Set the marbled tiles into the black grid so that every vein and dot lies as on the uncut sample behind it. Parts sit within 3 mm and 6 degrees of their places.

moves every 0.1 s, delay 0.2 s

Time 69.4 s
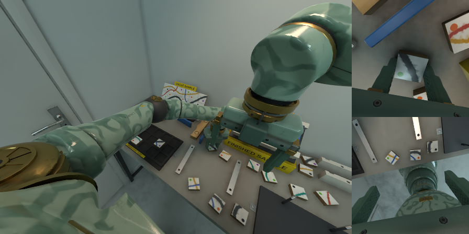C539 R538562293500600500581500441110e593504247 L549632351500600500600500509045e482558335 E536539

L492467502500504500500
L476468504499513500500
L458474508499522500500
L446486511500527500500
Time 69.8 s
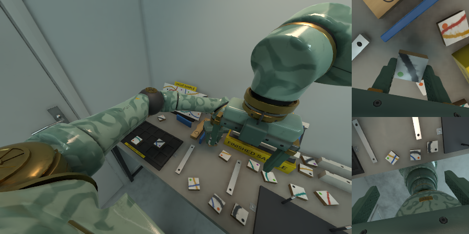C539 R538562293500600500581500441110e593504247 L547620352500600501600500503045e478552338 E536539

L441496513500529500500
L440500513499530501500
L440500512500531501500
L440500512500531500500
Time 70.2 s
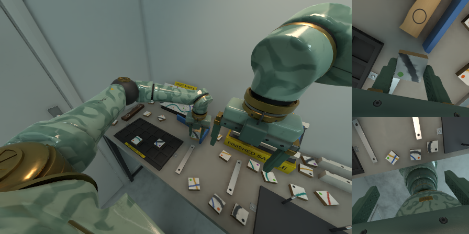C539 R538562293500600500581500441110e594504247 L520615358500600500591500458045e451544344 E536539

L439501513500530500500
L440501513500530500500
L440501512500530501500
L441501512500530501500
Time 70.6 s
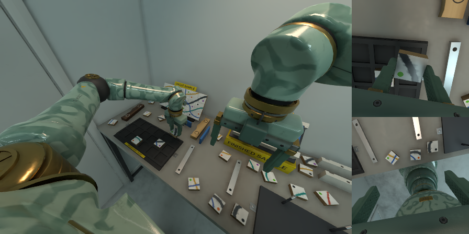C539 R538562293500600500581500441110e594504247 L497616363500600501566500425045e433542342 E536539

L441502512500530500500
L441502513500530500500
L441503512500531501500
L441503512500531501500
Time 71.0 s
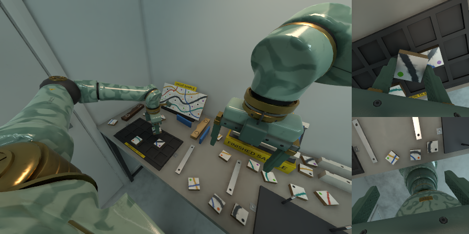C539 R538562293500600500581500441110e594504247 L470616369501600500526500403045e413541334 E536539

L441504512500530500500
L441506512500530500500
L443508512500530500500
L449510511500527500500
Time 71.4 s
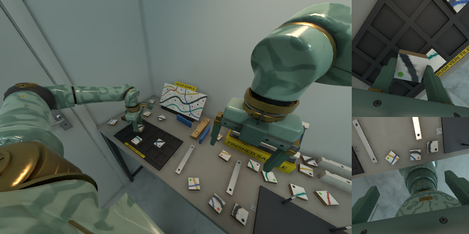C539 R538562293500600500581500441110e594504247 L441619375501600500474500403045e396542322 E536539

L457511509500522500500
L471512506500515501500
L484511503501509501500
L494506501
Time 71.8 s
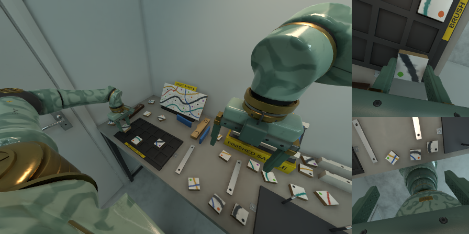C539 R538562293500600500581500441110e594504247 L422624379500600500444500417045e393543318 E536539

L499501500500501500500
hold
hold
hold
hold
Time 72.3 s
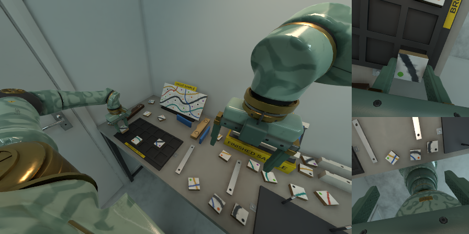C539 R538562293500600500581500441110e593504247 L420626379500600500441500419045e393543318 E536539

hold
L501500499
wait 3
L499504499
L498510499500501500500
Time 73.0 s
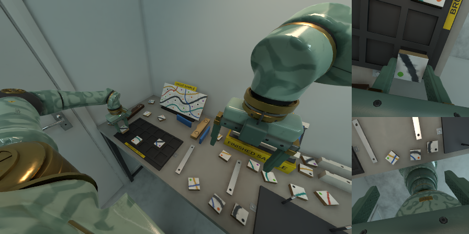C539 R538562293500600500581500441110e593504247 L421626379500600500441500419045e393543318 E536539

L499512500
L499511500
L500508499
L500504499501500500510
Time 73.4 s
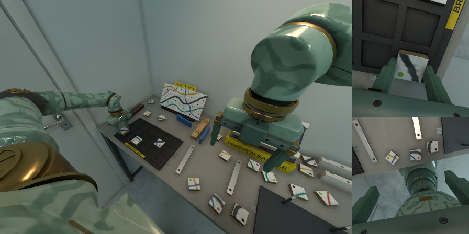C539 R538562293500600500581500441110e593504247 L420631379500600500440500420045e394544320 E536539

L500501500501500500505
L500501500
hold
L500498499
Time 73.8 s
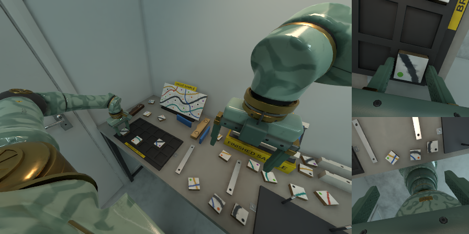C539 R538562293500600500581500441110e593504247 L420632379500600501440500420050e394544320 E536539

L500490499
L499482501
L492480507501497501500
L484483513502493503514
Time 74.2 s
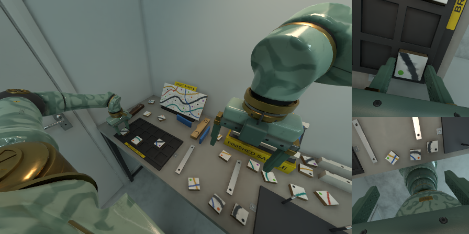C539 R538562293500600500581500441110e593504247 L420629379500600501440501420050e394544319 E536539

L475488522503488506500
L468493528503485508500
L465496531504483508500e516497518
L464499531504483508500
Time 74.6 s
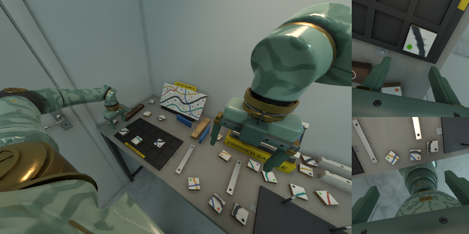C539 R538562293500600500581500441110e593504247 L409623388492600504455500411064e395543321 E536539

L467501528503485508500
L472505522502488508500
L481508516502491506500
L489509509501495503500
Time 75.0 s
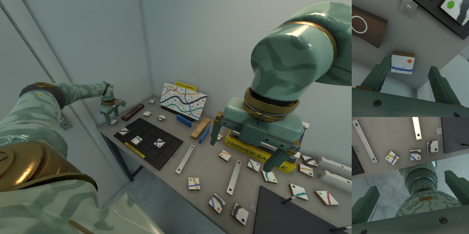C539 R538562293500600500581500441110e593504247 L397623399481598505474500403064e403543328 E536539

L495505504
L498501501501500501500
L500500499
hold
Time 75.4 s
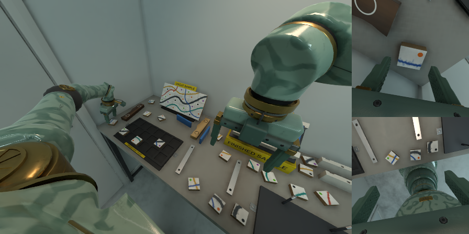C539 R538562293500600500581500441110e593504247 L392626403477597505480500402064e411547333 E536539

hold
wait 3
L499499500
hold
hold
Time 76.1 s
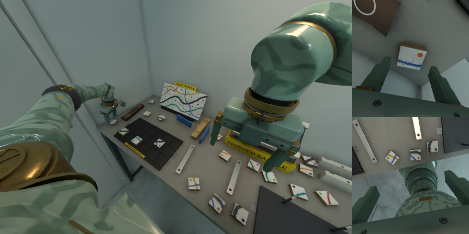C539 R538562293500600500581500441110e593504247 L392626403477597505480500402064e411547333 E536539

hold
L500507499
L501513499
L501514500
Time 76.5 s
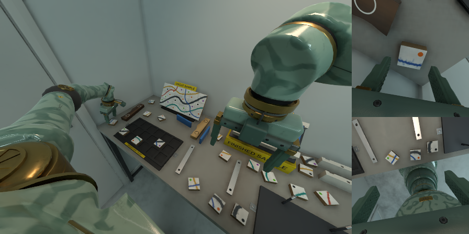C539 R538562293500600500581500441110e593504247 L392627403476597505480500402064e411548333 E536539

L500512500
L500507499
L500503499500500500472
hold
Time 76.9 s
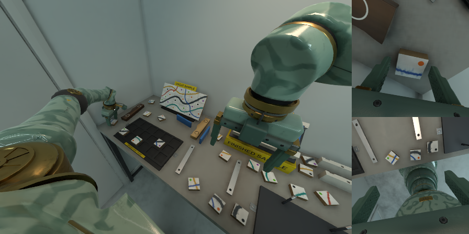C539 R538562293500600500581500441110e593504247 L392632403476597505480500402064e414551334 E536539

hold
hold
L500498500500500500490
L500490500500500500490
L502482498
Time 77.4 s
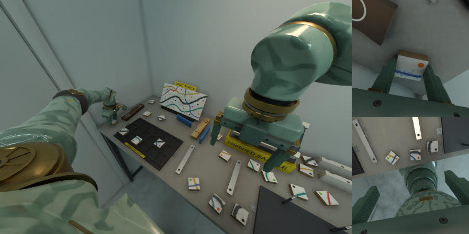C539 R538562293500600500581500441110e593504247 L392632403476597505480500402045e414551334 E536539

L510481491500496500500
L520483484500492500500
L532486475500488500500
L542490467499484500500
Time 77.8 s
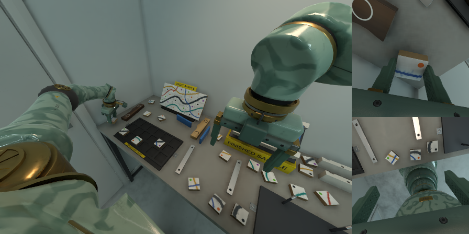C539 R538562293500600500581500441110e594504247 L395626401476597504484500401045e409546332 E536539

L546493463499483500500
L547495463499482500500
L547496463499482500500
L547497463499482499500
